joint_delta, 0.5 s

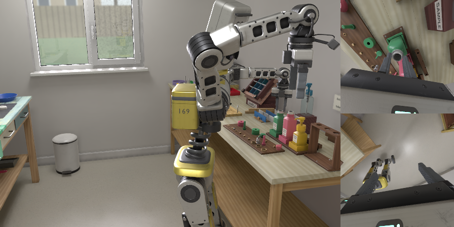R joints 8 137 17 96 141 -105 17, 302 -354 1331, 0 0 -100, 0 -100 0, 110. L joints 99 79 -99 75 -88 90 -108, 410 553 1026, 0 0 -100, 97 -24 0, 30. Torso joints 473. Base. Camera 105 -1325 1534, -18 94 -28, 98 18 -1

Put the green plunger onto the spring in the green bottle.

R501500500501500500501500 L517557519544487534488500 B500500500
